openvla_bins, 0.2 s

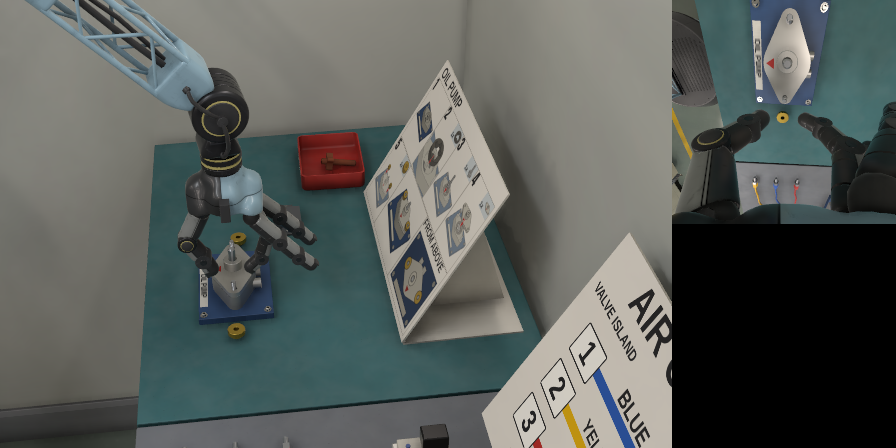R -163 59 1606, 2 81 58, 99 -8 8, 38, tips 0 -32 176, 30 125 157, 0 30 178, -30 121 160. Camera 1091, -3 -81 -58

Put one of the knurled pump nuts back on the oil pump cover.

131 156 123 128 128 128 63 128 128 128 128 128 128 128 128 128 128 128 128
